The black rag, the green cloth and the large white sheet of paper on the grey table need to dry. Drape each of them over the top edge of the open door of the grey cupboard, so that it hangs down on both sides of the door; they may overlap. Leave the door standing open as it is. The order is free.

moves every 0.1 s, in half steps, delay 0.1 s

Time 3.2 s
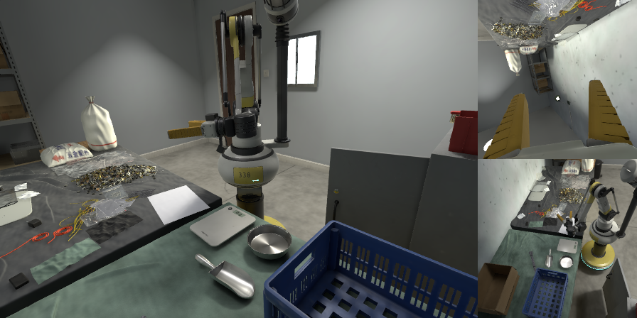C520 R443545462406507534466503406111e505463502

hold
R492510498498500498500
R482526493494500492494
R469548488489502485500
R455568485483504479496
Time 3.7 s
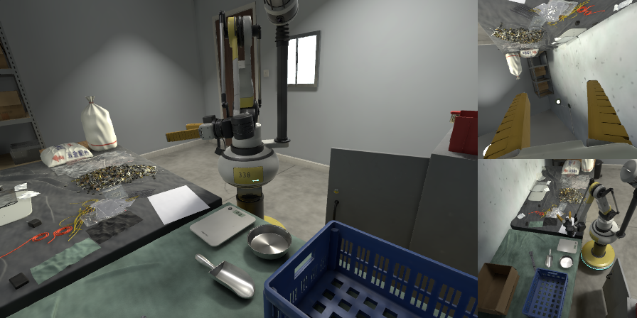C520 R439551461407514534466500406105e503464500

R449578483479504475500
R449586485476504473496
R453584485474506472500
R455582485474508472495
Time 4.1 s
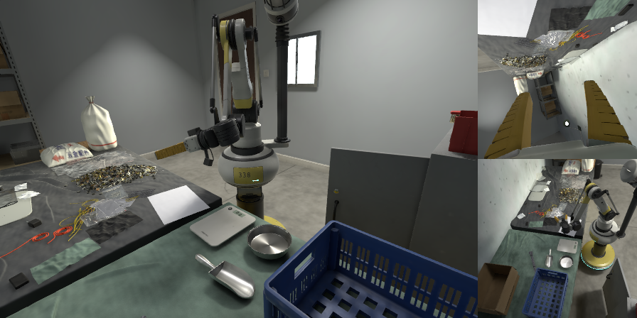C520 R428569458413536534461491409098e496467496

R459578486473508474500
R463576486471508476496
R467570486471510478500
R467568486469512478496
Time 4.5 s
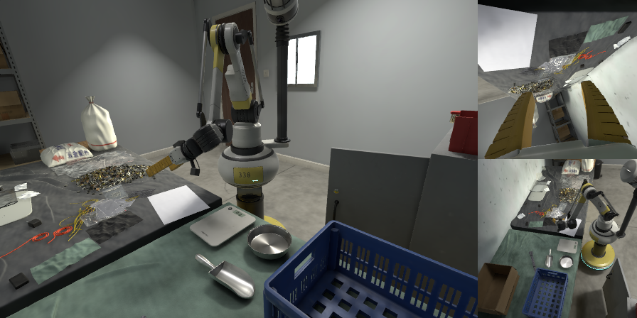C520 R419586454424557530451480415089e488471493

R469562484469512480500
R471558486469512480497
R473554486471512482500
R473552484471514482496
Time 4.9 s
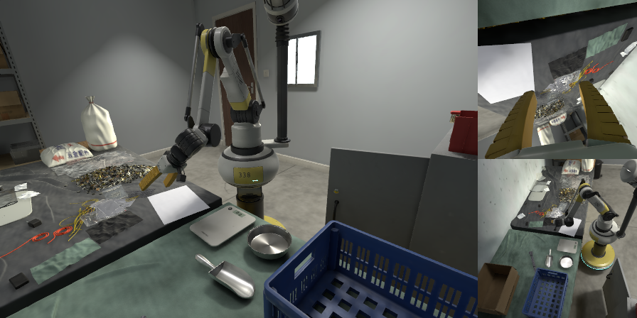C520 R412600451436573523440470426083e480474492

R473550484469516482500
R471546484469516484496
R473540484471516486500
R473536484471516486497
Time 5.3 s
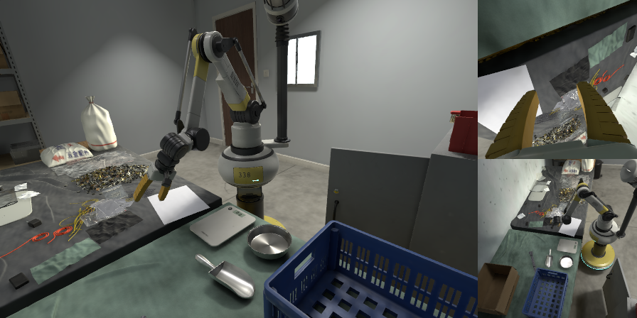C520 R406610448447584512427463442075e472477492

R471534486471516486500
R471532486471518486497
R469528484471520488500
R469524486471518488496
